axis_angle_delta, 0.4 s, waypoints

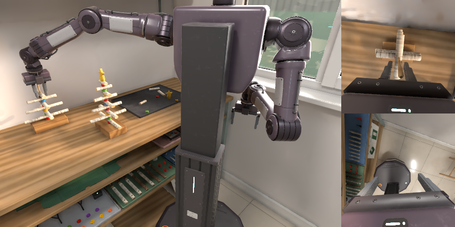R 307 -105 23, 0 0 -100, 0 -100 0, 110. L -122 855 197, 6 16 -98, 93 -37 0, 32. Base. Camera -751 -184 611, 80 39 -47, 43 -90 -1

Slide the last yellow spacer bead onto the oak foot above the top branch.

right position: 0.0 0.0 0.0; rotation: 0.96 -0.28 0.00 0.1
left position: -0.5 -1.1 0.8
base: 0.0 0.0 0.0
